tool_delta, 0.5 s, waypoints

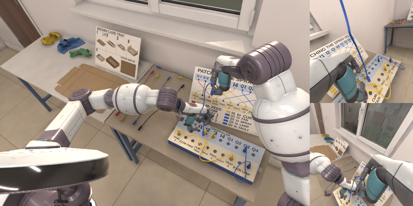R 131 571 497, -29 96 1, 6 1 100, 0, tips 24 45 134, 28 65 136, 9 56 79. L 98 895 532, 13 96 -26, -89 0 -46, 19, tips 24 -30 133, 25 -86 135, 9 -54 93. Base. Camera 1084, -11 78 62, 99 14 0

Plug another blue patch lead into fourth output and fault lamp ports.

R500500500500500500500t500506497i501494497m500499501 L505500502500500500499t500499500i500502500m499500500 B500500500
